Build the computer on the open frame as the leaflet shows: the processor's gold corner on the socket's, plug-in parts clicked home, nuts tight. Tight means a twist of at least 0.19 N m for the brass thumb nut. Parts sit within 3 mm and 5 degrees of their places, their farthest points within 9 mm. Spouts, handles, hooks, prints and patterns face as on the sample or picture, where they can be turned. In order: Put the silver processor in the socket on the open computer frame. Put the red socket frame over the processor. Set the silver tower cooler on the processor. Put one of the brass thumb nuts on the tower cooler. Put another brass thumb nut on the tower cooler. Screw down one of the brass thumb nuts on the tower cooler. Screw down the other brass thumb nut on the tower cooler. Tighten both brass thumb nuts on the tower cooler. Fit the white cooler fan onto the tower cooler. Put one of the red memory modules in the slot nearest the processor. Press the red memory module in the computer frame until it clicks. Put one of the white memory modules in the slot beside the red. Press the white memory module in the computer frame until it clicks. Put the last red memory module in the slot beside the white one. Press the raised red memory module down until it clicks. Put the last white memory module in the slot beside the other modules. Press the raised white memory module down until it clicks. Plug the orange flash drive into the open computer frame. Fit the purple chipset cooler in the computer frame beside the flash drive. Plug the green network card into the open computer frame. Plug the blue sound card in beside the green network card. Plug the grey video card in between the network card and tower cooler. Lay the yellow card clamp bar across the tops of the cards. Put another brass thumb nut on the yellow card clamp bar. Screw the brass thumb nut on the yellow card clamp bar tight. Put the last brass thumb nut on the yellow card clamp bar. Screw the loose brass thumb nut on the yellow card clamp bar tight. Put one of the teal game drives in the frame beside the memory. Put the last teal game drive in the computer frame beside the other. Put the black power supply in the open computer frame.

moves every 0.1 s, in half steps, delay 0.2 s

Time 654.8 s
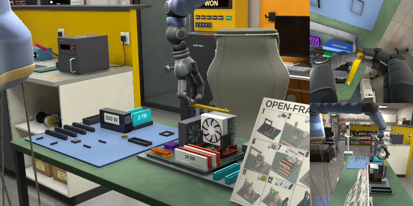C513 R530610686522598501557486581011t500478659i515511660m485511660e550485594

R499498494499540502500m500480488e489482532
R499498494499538502500
R499498494497526500500
hold
Ri500484489m500477486
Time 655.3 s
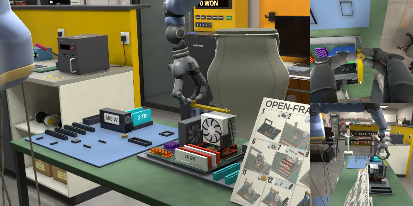C513 R529610686522597495579486560011t500478659i515510660m485514661e548482600

hold
Rt500518489i500487492m500482490
Rt500506497i500496498m500493497
Rt500499500i500501500m500501500
Rt500498500i500502500m500502500
R502498494t500497500i500504500m500503500
R502498494500502500500t500496500i500505500m500505500
